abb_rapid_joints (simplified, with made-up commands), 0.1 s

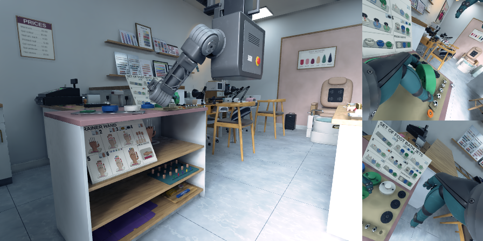R joints 64 60 -32 110 64 -97 34, 542 -333 1101, 0 0 -100, 100 0 0, 96, tips 15 -12 123, 21 106 124, 4 106 125, -13 107 122. L joints 39 12 -41 80 84 -59 15, 525 -110 880, -51 -70 -51, -81 59 0, 83, tips 15 2 125, 23 -96 126, 6 -96 125, -11 -43 55. Torso joints 269. Base. Camera -437 950 916, 65 -75 -15, -76 -65 0
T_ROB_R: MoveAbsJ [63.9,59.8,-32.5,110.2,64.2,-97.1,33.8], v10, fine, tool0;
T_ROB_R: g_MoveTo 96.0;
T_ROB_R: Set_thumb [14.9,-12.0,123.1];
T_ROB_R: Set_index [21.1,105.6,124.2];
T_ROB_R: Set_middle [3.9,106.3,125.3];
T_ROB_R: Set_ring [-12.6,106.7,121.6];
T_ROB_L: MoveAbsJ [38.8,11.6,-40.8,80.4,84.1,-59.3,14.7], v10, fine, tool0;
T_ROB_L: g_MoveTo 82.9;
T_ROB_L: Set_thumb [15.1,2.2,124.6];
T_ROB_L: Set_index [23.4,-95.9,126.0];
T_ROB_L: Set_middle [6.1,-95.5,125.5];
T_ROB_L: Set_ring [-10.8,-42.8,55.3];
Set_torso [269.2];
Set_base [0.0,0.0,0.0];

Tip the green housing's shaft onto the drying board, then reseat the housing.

T_ROB_R: MoveAbsJ [63.9,59.7,-32.5,110.2,64.1,-97.1,33.8], v10, fine, tool0;
T_ROB_L: MoveAbsJ [36.9,10.5,-38.7,78.3,88.1,-59.1,12.4], v100, fine, tool0;
T_ROB_L: g_MoveTo 67.9;
T_ROB_L: Set_thumb [17.7,-25.9,125.6];
T_ROB_L: Set_index [22.0,-79.4,127.5];
T_ROB_L: Set_middle [6.0,-80.2,124.2];
T_ROB_L: Set_ring [-10.8,-42.8,55.2];
Set_base [-0.2,0.0,0.0];
